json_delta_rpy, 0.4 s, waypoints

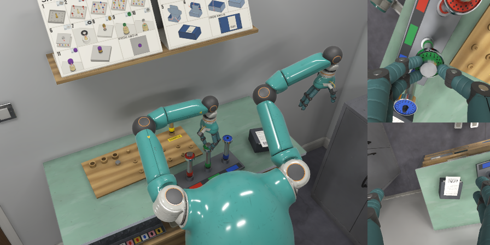R 341 -490 405, 0 0 -100, 0 100 0, 126, tips 0 -75 146, 12 74 147, -12 74 147. L 429 -33 195, 0 -1 -100, 79 61 0, 20, tips 0 20 145, 12 -17 147, -12 -16 147. Base. Camera -671 374 1376, 72 -19 -67, -26 -96 -1

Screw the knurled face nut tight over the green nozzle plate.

{"right": {"position": {"x": 0.1, "y": 0.0, "z": 0.0}}, "left": {"position": {"x": 1.1, "y": -1.9, "z": -0.2}, "rotation": {"roll": 0.3, "pitch": -0.3, "yaw": -48.6}, "grip": 0.02, "thumb": {"thumb_x": 0.0, "thumb_y": -10.2, "thumb_z": -2.6}, "index": {"index_x": 0.0, "index_y": 6.9, "index_z": -2.6}, "middle": {"middle_x": 0.0, "middle_y": 5.8, "middle_z": -1.8}}, "base": {"forward": 0.0, "left": -0.1, "turn_left": 0.0}}
